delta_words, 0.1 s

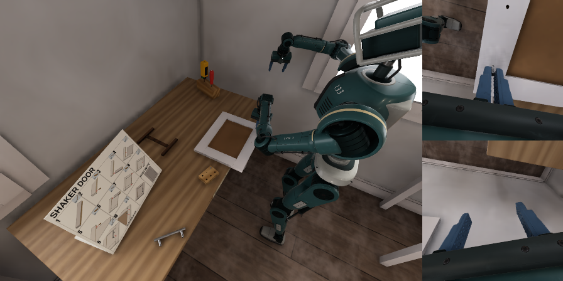R 437 666 1196, 2 97 23, -99 0 11, 75. L 304 862 856, -1 100 0, -88 -1 48, 6. Base. Camera 1719, 2 75 66, 100 -2 0

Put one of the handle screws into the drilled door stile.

R right 0 L down 1 away 1 close 6
